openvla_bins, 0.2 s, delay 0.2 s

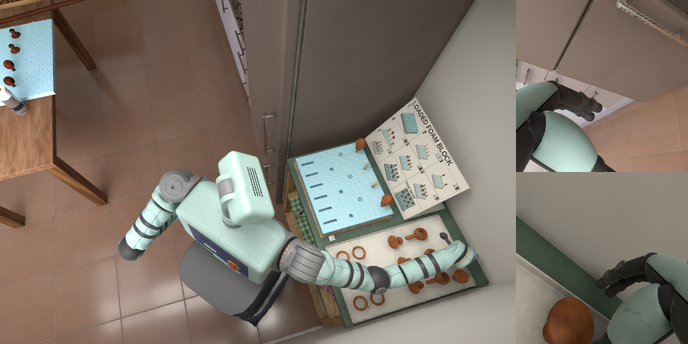R 771 327 1265, 3 42 91, 99 -10 1, 68, tips 13 -1 104, 21 79 105, 6 80 105. L -332 138 1627, -11 12 99, -62 77 -16, 81, tips 13 10 103, 18 -89 104, 3 -90 105. Base. Camera 2216, -3 -42 -91

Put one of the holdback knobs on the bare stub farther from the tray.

128 128 128 128 128 128 215 128 128 128 128 128 128 128 128 128 128 128 128 128 128 128 255 128 128 128 128 128 128 128 128 128 128 128 128
